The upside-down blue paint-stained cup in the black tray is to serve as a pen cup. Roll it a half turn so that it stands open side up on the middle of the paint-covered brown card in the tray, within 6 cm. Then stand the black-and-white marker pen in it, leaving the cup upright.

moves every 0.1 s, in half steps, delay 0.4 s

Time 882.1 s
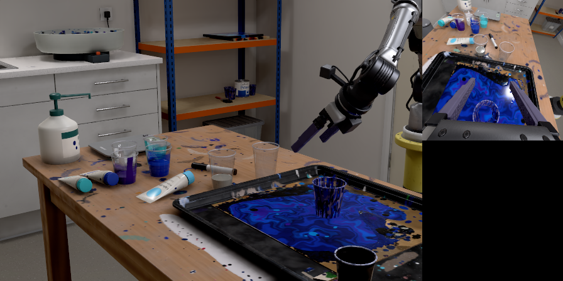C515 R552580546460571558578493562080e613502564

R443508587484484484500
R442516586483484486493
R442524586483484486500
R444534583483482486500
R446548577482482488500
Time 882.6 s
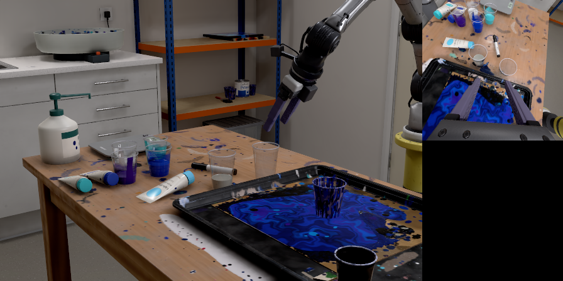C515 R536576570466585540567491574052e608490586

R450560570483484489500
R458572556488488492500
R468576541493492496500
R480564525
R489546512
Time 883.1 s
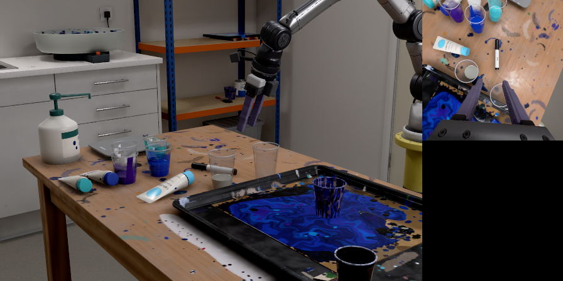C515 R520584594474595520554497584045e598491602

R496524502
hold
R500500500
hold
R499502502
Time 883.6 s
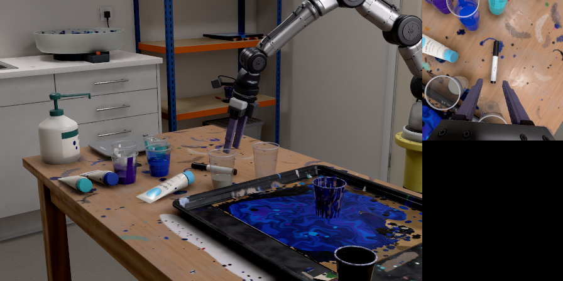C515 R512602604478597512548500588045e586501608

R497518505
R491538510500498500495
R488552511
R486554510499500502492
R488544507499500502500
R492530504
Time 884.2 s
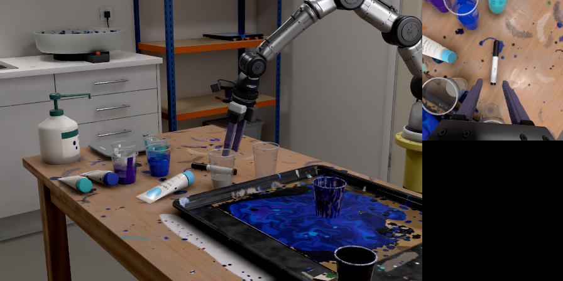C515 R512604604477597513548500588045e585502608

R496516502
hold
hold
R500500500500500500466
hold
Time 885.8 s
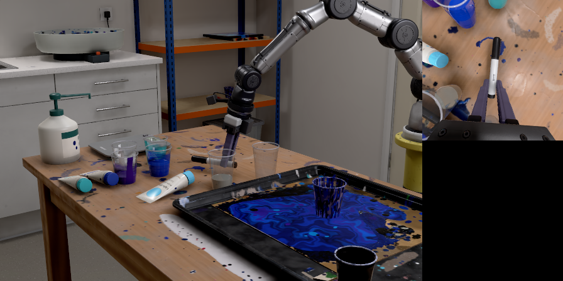C515 R509610606477597512547501588016e581507609

R550408433460510485500
R560418422456510483500
R566430417452510482500
R569440416450510481500
R570448417451508476500
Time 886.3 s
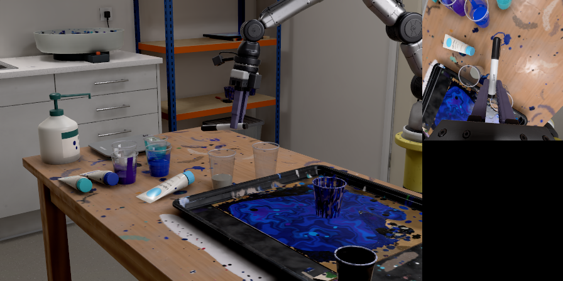C515 R517582595484598488553519583016e592493612

R569458419452508475500
R570466422452508475500
R568474425452508475500
R567482429452508475500
R566490431453506473500
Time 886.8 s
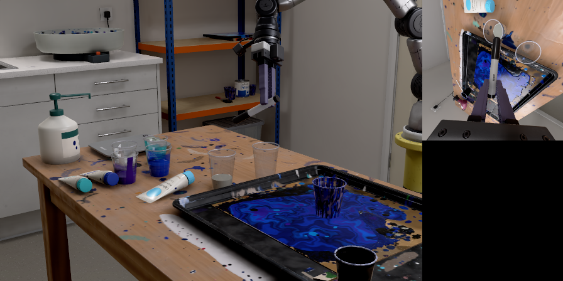C515 R536564572499585447565541564016e603485615

R564498434454504471500
R562508436454502471500e471518485
R561516438457502474500
R552524448472502484500
R542528456488500492500
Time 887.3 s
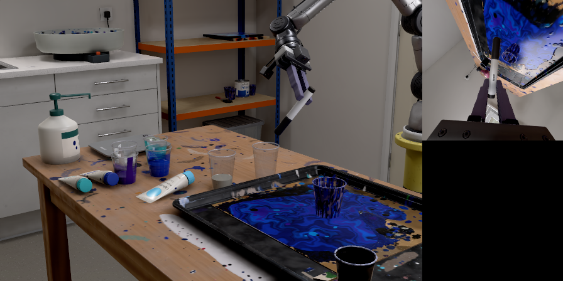C515 R554558552511552415580546538016e607484615

R536528457493500496500e504524476
R532532464e515534481
R525534474498500499500e518536488
R516526484e512526493
R506512494e507512497
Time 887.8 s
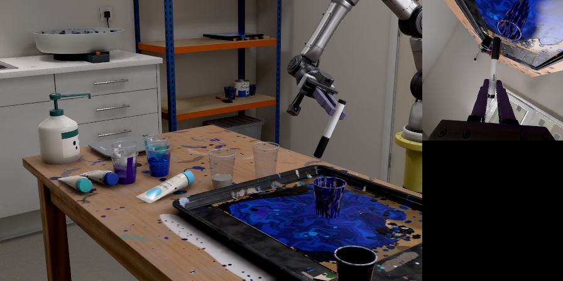C515 R568564537516525405588541526016e601489609

hold
hold
R500504500
R498522499e498520499
R496540499e498540499
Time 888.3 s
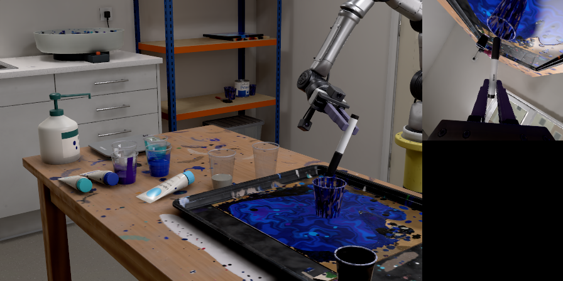C515 R573570532516523404588540525016e605497606

R494558498e496558499
R491570499e494568498
R489566498e494564498
R489554498502502501500e494552498
R491540499e494536498
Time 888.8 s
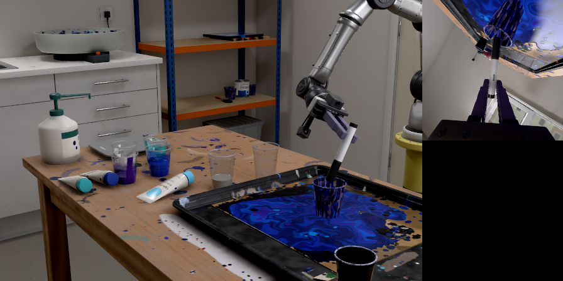C515 R573576532516523404588540525016e604501606

R494526498e494524498
R496512499e498512499
hold
R500500500
hold
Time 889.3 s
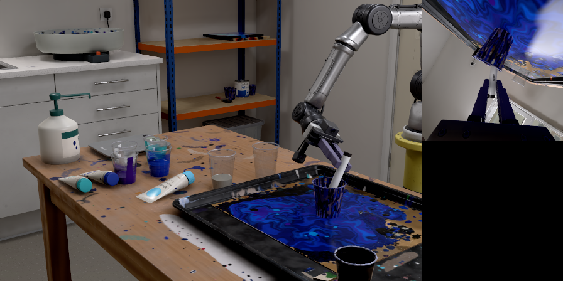C515 R570591532516524404588540525016e602517605

R500500500500500500511
hold
R500500500500500500521
hold
hold
hold
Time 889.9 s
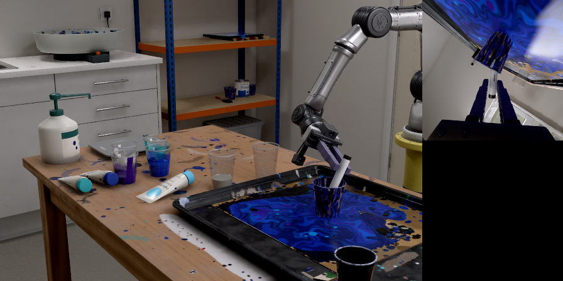C515 R570592531516524404588541525026e602519605

R498498503500500500505
R495492521
R494486542502500501529
R491474559515500503500
R489464570531500504521
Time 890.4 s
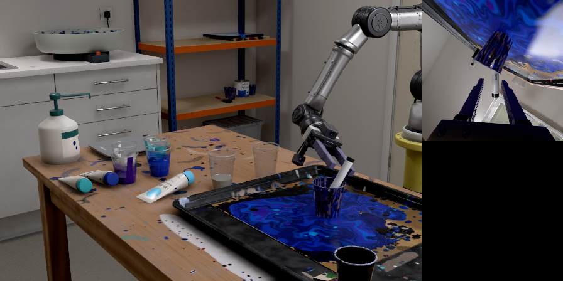C515 R570592532516524404588541525045e602519605

R488458564542500506500
R491456552546498507500
R494460537537500506500
R496468524524500504500
R499484512
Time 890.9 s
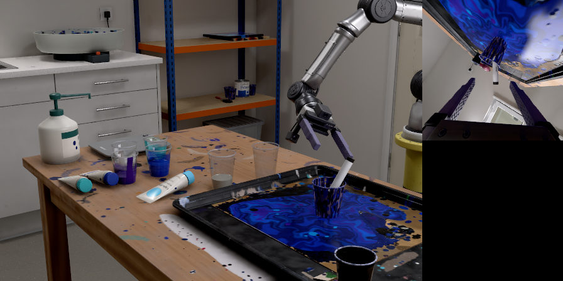C515 R567585546515539409587539530080e606510612

R499494504503500499500
hold
hold
hold
hold
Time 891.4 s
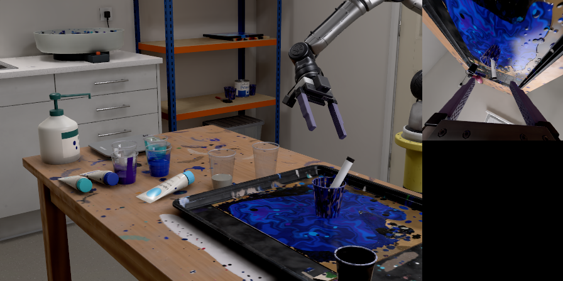C515 R566577553513560421586534539080e617497614

hold
hold
hold
hold
hold
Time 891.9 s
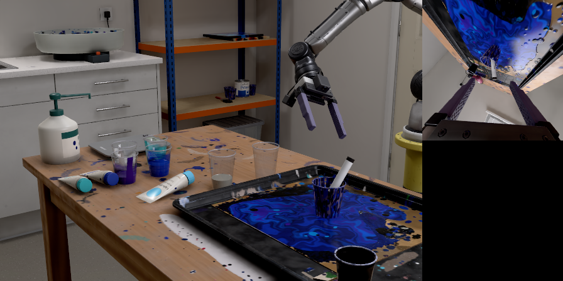C515 R566577553513560421586533539080e617497614

hold
hold
hold
hold
hold
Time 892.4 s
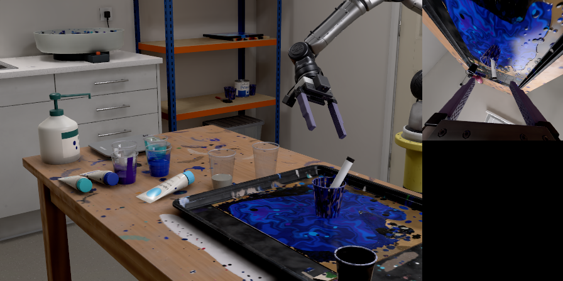C515 R566577553513560421586533539080e617497614

done
